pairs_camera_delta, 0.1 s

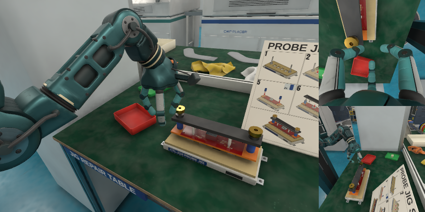R 9 21 495, 8 84 53, -88 31 -35, 47, tips 0 -30 151, 28 16 152, -29 17 153. Base. Camera 408, -8 -84 -53

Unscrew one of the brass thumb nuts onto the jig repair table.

position x=+23 y=+5 z=-10 rotation rx=+0.0 ry=+0.2 rz=+0.2 grip=+2 thumb thumb_x=+0 thumb_y=-3 thumb_z=+1 index index_x=+0 index_y=+0 index_z=+0 middle middle_x=+0 middle_y=+0 middle_z=+0
